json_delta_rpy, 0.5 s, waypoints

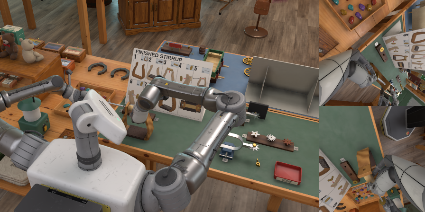R 614 94 159, 73 59 -36, -42 -3 -91, 7, tips 16 36 133, 17 69 135, 7 48 68, -11 47 60. L 612 268 154, 10 -99 2, -34 -2 94, 0, tips 17 -40 133, 18 -62 135, 7 -48 68, -11 -47 60. Base. Camera -523 -393 1183, 74 24 -63, 34 -94 3

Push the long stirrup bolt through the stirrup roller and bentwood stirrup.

{"right": {"position": {"x": -0.2, "y": -0.6, "z": -0.9}, "grip": 0.00, "thumb": {"thumb_x": 0.0, "thumb_y": 38.0, "thumb_z": -19.0}, "index": {"index_x": 8.8, "index_y": -46.9, "index_z": -28.0}, "middle": {"middle_x": 0.0, "middle_y": 0.0, "middle_z": -0.1}}, "left": {"position": {"x": 0.5, "y": -5.2, "z": 0.0}, "rotation": {"roll": -0.1, "pitch": 0.0, "yaw": 0.3}, "thumb": {"thumb_x": 0.0, "thumb_y": -38.0, "thumb_z": -20.0}, "index": {"index_x": 9.9, "index_y": 45.7, "index_z": -31.7}, "middle": {"middle_x": -0.1, "middle_y": 0.5, "middle_z": 0.3}, "ring": {"ring_x": 0.0, "ring_y": -0.1, "ring_z": 0.0}}}
